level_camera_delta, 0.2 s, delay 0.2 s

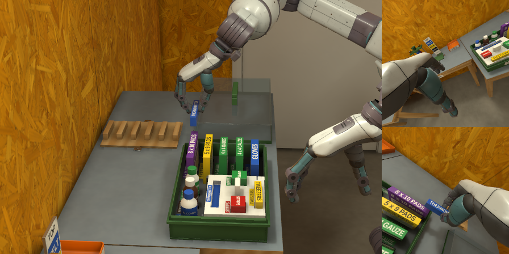R -5 736 1644, -1 100 0, -100 -1 3, 12, tips 22 42 153, 29 75 154, 6 74 154. L 256 640 1019, 0 100 0, 100 0 5, 119, tips 21 14 152, 30 -130 154, 6 -130 154. Base. Camera 913, -1 44 90, 100 2 0

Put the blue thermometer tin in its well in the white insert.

R516493399500500500488t501517494i500489496m501493497 L500500500500500500500 B500500500
